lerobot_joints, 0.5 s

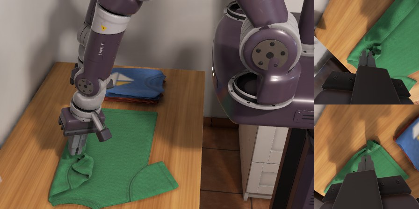R joints -21 59 6 93 -38 15 92, 502 -59 864, 19 -10 -98, -57 -82 -3, 4. L joints -6 26 62 73 -6 3 -45, 479 150 868, 29 -2 -96, -80 -56 -23, 5. Torso joints 787. Base. Camera 196 883 1555, 9 -80 -59, -99 -11 0
{"right_j1.pos": -20.9, "right_j2.pos": 59.5, "right_j3.pos": 6.3, "right_j4.pos": 93.4, "right_j5.pos": -37.7, "right_j6.pos": 15.1, "right_j7.pos": 91.9, "right_grip.pos": 4, "left_j1.pos": -5.6, "left_j2.pos": 25.7, "left_j3.pos": 61.7, "left_j4.pos": 72.8, "left_j5.pos": -6.0, "left_j6.pos": 2.6, "left_j7.pos": -45.0, "left_grip.pos": 5, "t1.pos": 786.7, "forward.pos": 0.0, "left.pos": 0.0, "turn_left.pos": 0.0}

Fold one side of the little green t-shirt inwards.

{"right_j1.pos": -19.3, "right_j2.pos": 63.1, "right_j3.pos": 1.9, "right_j4.pos": 91.1, "right_j5.pos": -19.9, "right_j6.pos": 18.9, "right_j7.pos": 78.5, "right_grip.pos": 8, "left_j1.pos": -5.4, "left_j2.pos": 31.8, "left_j3.pos": 54.2, "left_j4.pos": 71.1, "left_j5.pos": -1.3, "left_j6.pos": 10.3, "left_j7.pos": -59.8, "left_grip.pos": 8, "t1.pos": 786.8, "forward.pos": -0.1, "left.pos": 0.0, "turn_left.pos": 0.0}
